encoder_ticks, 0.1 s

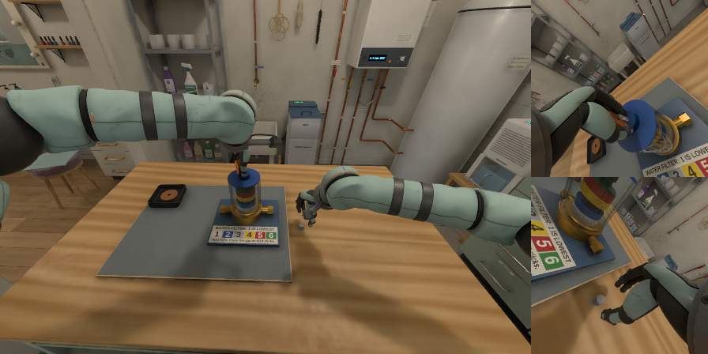R joints 83 55 -75 103 76 -70 75, 561 -104 53, 0 0 -100, 94 34 0, 44, tips 13 11 104, 18 67 105, 3 67 105. L joints 116 45 -93 89 102 -87 107, 594 72 190, 0 1 -100, -98 -17 0, 21, tips 13 -23 104, 17 -54 105, 3 -59 105. Torso joints 237. Base. Head 1 28. Camera 157 2 487, 81 2 -59, 2 -100 0
2992,2669,1200,3221,2915,1257,2901,44,13,11,104,18,67,105,3,67,105,3373,2564,985,3057,3213,1061,3264,21,13,-23,104,17,-54,105,3,-59,105,237,0,0,2048,2064,2371

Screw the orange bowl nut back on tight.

2992,2670,1199,3221,2915,1257,2901,44,13,11,105,18,67,105,3,67,105,3271,2637,1105,3076,3187,1218,2838,21,12,-23,104,17,-56,105,3,-56,104,237,0,0,2048,2064,2371
